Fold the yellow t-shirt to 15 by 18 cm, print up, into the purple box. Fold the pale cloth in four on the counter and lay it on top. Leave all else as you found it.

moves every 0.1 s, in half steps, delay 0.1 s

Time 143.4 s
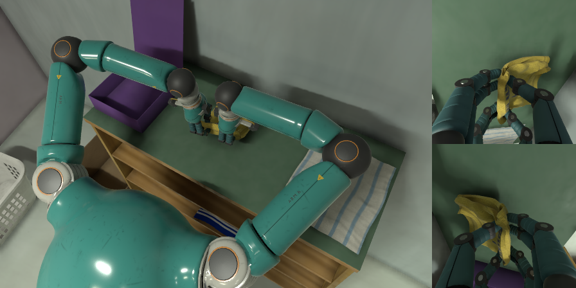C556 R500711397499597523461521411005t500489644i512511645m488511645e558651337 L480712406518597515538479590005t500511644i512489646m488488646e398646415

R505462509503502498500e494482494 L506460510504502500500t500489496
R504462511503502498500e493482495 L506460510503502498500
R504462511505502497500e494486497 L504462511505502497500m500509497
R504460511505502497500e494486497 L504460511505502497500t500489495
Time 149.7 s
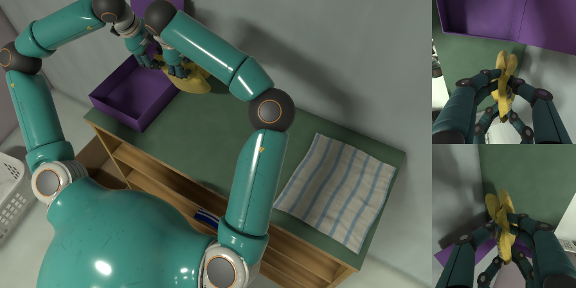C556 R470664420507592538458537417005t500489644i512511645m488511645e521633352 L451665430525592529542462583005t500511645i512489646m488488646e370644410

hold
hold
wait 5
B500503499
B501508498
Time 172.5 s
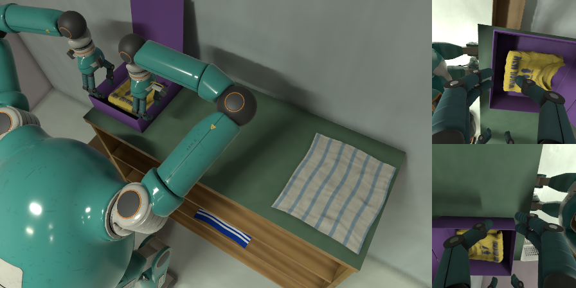C556 R440699412497600502454500411037t500472646i512526647m488527647e505652372 L399700436503600498546501589037t500528645i512474646m488473647e326651457

B500486499
B500484499
B500482499
B500481499
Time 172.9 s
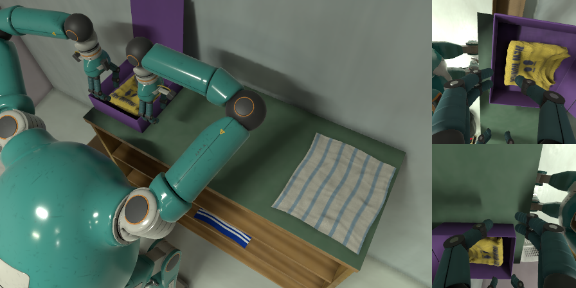C556 R447699408497600502453500411037t500472646i512526647m488527647e511652368 L406700432503600498547501588037t500528645i512474646m488473647e333651453

B500479498
B500476498
L502500499 B500474498
B500473498
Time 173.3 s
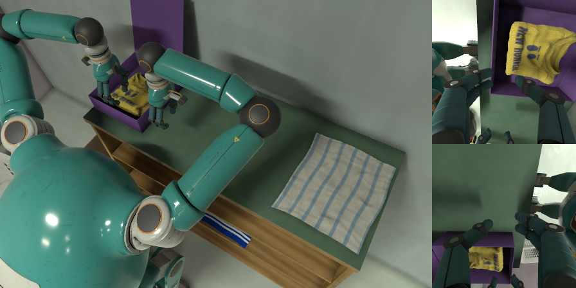C556 R454699404497600502453500412037t500472646i512526647m488527647e517652363 L413700428503600498547501588037t500528645i512474646m488473647e339651450

B500471498
B500470498
B501468498
B501467497
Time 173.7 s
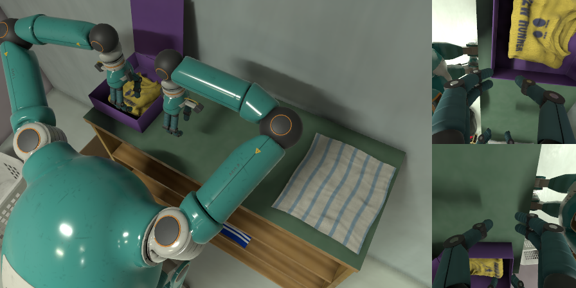C556 R467699395497600502452500412037t500472646i512526647m488527647e531652354 L426700420503600498548501588037t500528645i512474646m488473647e354651442

B500465497
B500464497
B500463498
B500462498
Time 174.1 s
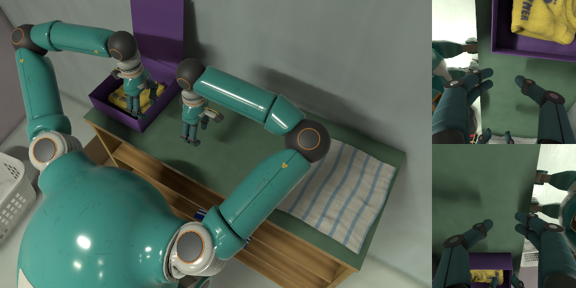C556 R478699388497600502452500412037t500472646i512526647m488527647e541652347 L438700412503600498548501587037t500528645i512474646m488473647e364651436

B500461497
B500461497
B500460497
B500460497
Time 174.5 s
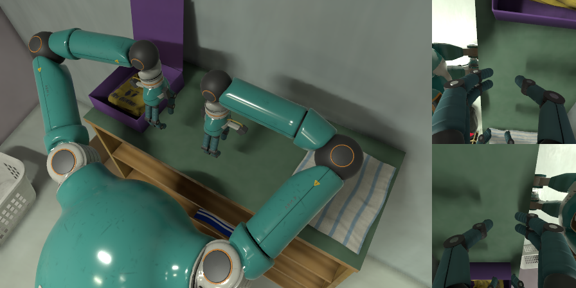C556 R493699378497600502451500413037t500472646i512526647m488527647e555652337 L453700403503600498549501587037t500528645i512474646m488473647e379651427

B500459497
B500459497
B500459497
B500459497
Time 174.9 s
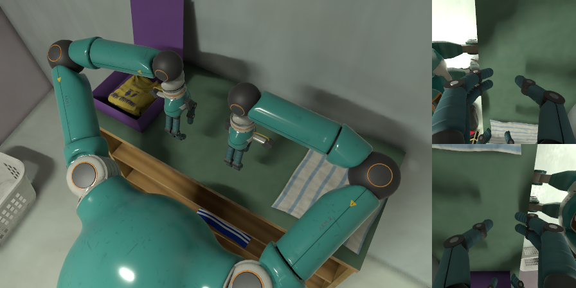C556 R508699367497600502450500413037t500472646i512526647m488527647e569652326 L468700393503600498550501587037t500528645i512474646m488473647e394651418

B500459497
B500459497
B500460497
B500461497
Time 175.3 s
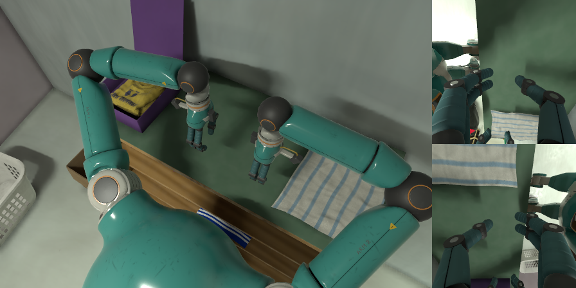C556 R525699355497600502449500414037t500472646i512526647m488527647e588652312 L485700381503600498551501586037t500528645i512474646m488473647e414651406

B501461497
B501462497
B500463497
B500464497
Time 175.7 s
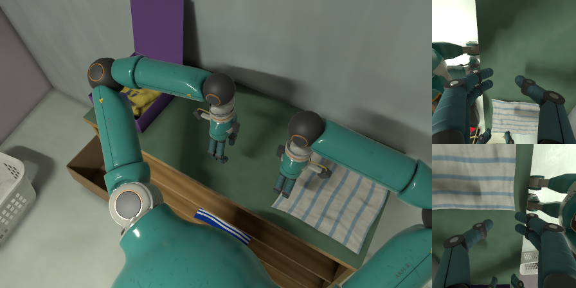C556 R538699347497600502449500414037t500472646i512526647m488527647e598652304 L498700373503600498551501586037t500528645i512474646m488473647e425651399

B500465497
B500466498
B500468498
B500469498
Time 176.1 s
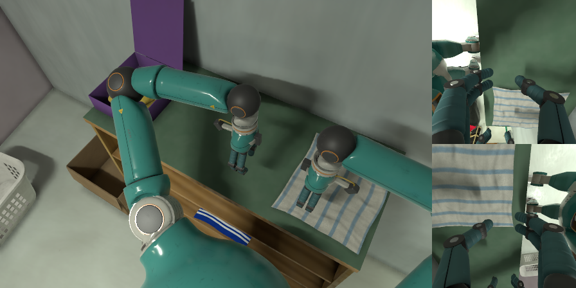C556 R552699337497600502448500415037t500472646i512526647m488527647e614652292 L512700363503600498552501585037t500528645i512474646m488473647e441651389

B500471498
B500473498
B500475498
B500476498
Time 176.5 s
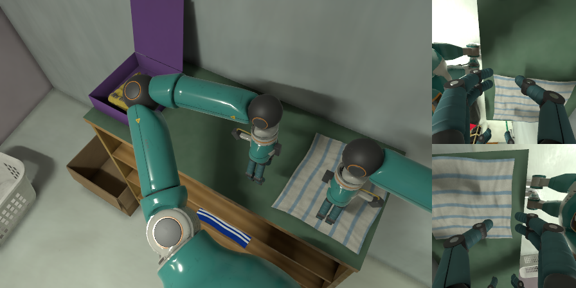C556 R562699329497600502448500415037t500472646i512526647m488527647e623652284 L522700356503600498553501585037t500528645i512474646m488473647e451651382

B500478498
B500480498
B500482499
B500484499
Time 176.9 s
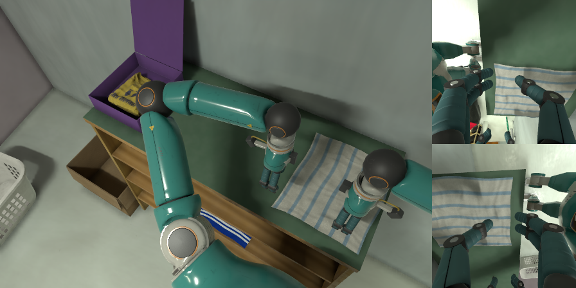C556 R568699324497600502447500415037t500472646i512526647m488527647e629652280 L529700351503600498553501585037t500528645i512474646m488473647e457651378

B500486499
B500489499
B500491499
B500493500
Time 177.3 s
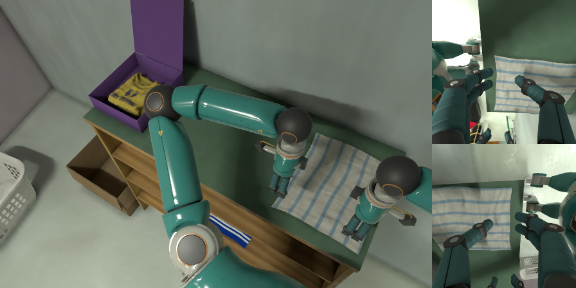C556 R573699321497600502447500415037t500472646i512526647m488527647e634652276 L534700348503600498553501585037t500528645i512474646m488473647e462651374

B500495500
hold
hold
hold
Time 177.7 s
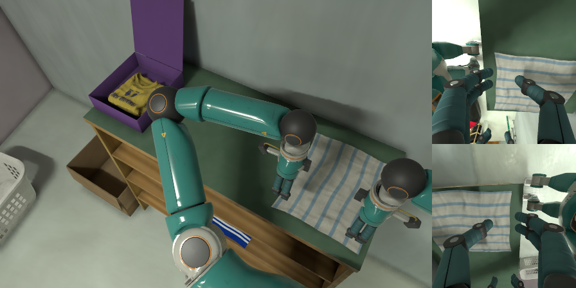C556 R574699319497600502447500415037t500472646i512526647m488527647e636652274 L535700346503600498553501585037t500528645i512474646m488473647e464651373

hold
hold
R502506499i500501500 L499506498i500499500
R502514496 L497514497
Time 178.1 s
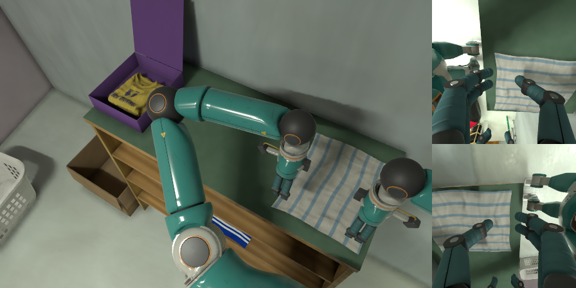C556 R574699320497600502447500415037t500472646i512527647m488527647e636652274 L535700347503600497553501585037t500528645i512474646m488473647e464651373

R503522495 L498522494
R505526493t500499500m500501500 L496526493501500502500t500501500
R505530493499500498500 L496530493
R505532493 L498534494
